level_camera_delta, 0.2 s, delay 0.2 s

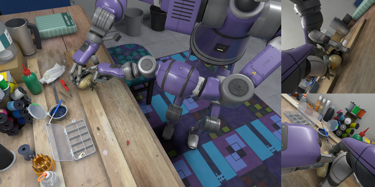R -176 536 548, 2 99 -11, -72 -6 -69, 96, tips 15 -8 124, 24 103 125, 6 106 125, -10 40 66. L -140 545 510, -57 80 -20, 81 52 -26, 0, tips 33 -78 94, 28 -111 121, 6 -40 64, -10 -38 59. Camera 579, 5 75 66, 100 -6 0

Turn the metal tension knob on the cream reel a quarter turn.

R488499500504484502499t500497499i500503499m500500500r500501499 L500502500500500500500t501499501i501501500m500500501r500500500
